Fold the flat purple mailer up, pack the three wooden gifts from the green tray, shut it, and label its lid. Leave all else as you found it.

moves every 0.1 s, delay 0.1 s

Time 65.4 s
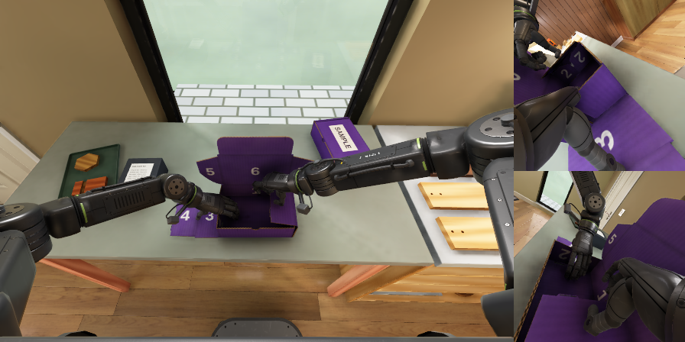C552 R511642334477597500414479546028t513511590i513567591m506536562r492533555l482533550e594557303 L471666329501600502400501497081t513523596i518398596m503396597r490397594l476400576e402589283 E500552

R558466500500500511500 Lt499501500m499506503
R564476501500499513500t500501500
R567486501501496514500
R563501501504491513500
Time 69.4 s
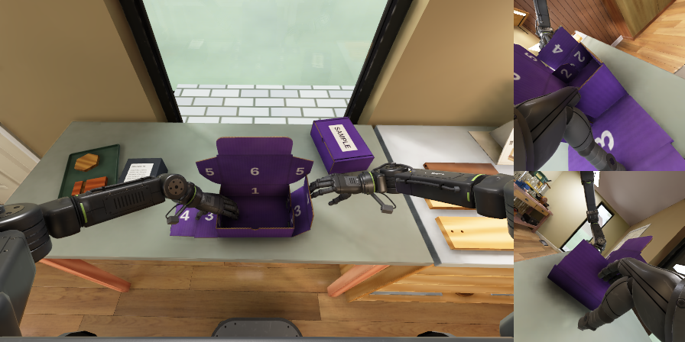C552 R550646336443582500418443501071t513498604i518580606m504583605r490584602l477576591e609574287 L470666329501600502400501497081t513523596i518398597m503396596r490397594l476401577e401589283 E500552

R444496499500500495500t500506500i500496500m500495500r500495500l500496500
R446504499500500493500t500506500i500496500m500495500r500496500l499500499 Li500500499
R453510500500500489500t500505500i500496500m500495500r500495500l499502499
R464513500500500484500t500505500i500496500m500495500r500495500l499503498
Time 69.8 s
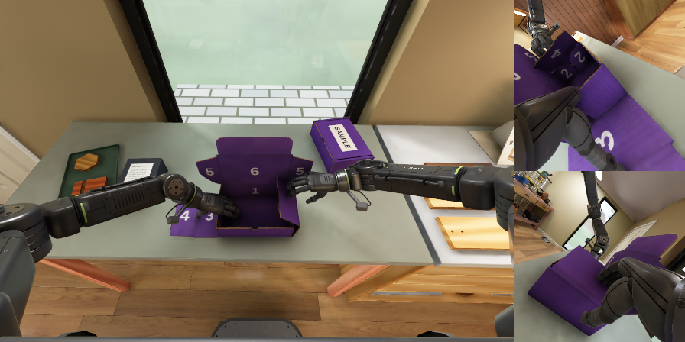C552 R533645335448585500415448501058t513505604i518574605m504576605r490578602l478568593e606572291 L470666329501600502400501497081t513523596i518399597m504397597r490397594l476401577e401589283 E500552

R475513500503501480500t500505500i500496500m500495500r500495500l499503498
R484512500507503480500t500505500i500495500m500495501r500495500l499503498 Lt500497502i500501501
R490510501511504483500t499500500i500495500m500495501r500495500l499507498 Lt500496502m500502501
R492509502514505486500i500495500r500495500 Li500502501
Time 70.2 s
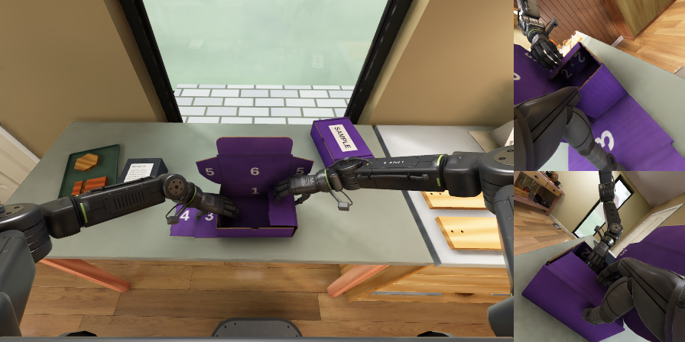C552 R525649335466594504406465501049t513508604i518569605m504570605r490572602l478568593e601568296 L470666329501600502400501497081t513523596i518399596m504397597r490397594l476401577e401589283 E500552

R494509502515504488500i500495500m500495500r500495500 Li500501501
R495509502515504489500t500501500i500495500m500495500r500495500 Lt500498501
R496510502515504490500t500501500i499500500m500495500r500495500 Lm500501501
R498512502515503489500i500501500m500495500r500495500 Lt500499501i500500499
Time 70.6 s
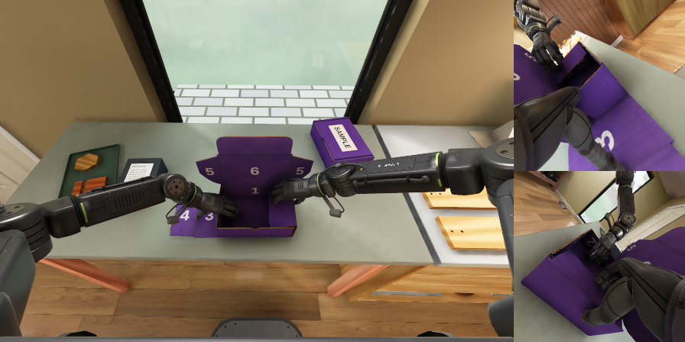C552 R524651336479596521402478501046t513506604i518565606m504564605r490566602l477572593e600565298 L470666329501600502400501497081t513522596i518399597m504397596r490397594l476401577e401589283 E500552

R500514502516503488500i500499500m500499500r500494500l499504499
R502514502516502488500t500510500i500495499m500498499 Lt500500501i500499500
R502514502516502489500
R504513503515501490500i500494500m500497500r500497500l500501500 Lt500497501i500501501m500502501
